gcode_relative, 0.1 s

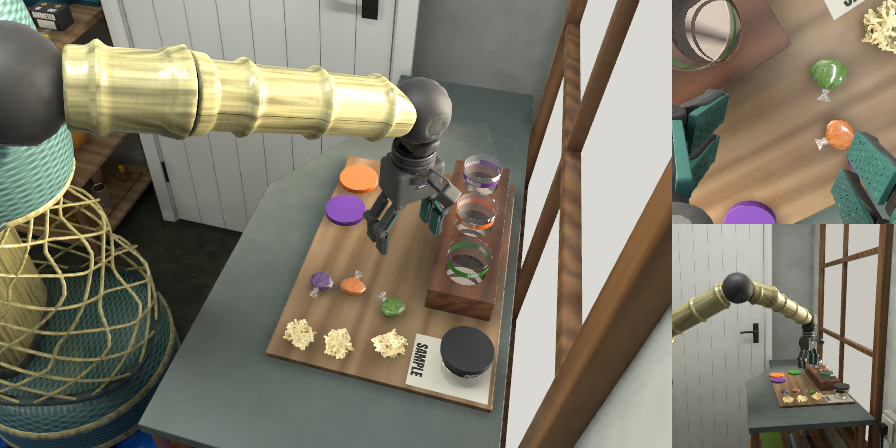R 856 -330 945, 1 0 -100, -92 -39 -1, 86. Camera 712 -983 1631, 4 70 -71, 100 -4 1

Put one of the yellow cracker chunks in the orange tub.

G91 G1 X-21.1 Y-13.7 Z-2.0 A0.1 B-0.1 C3.4 S85.8
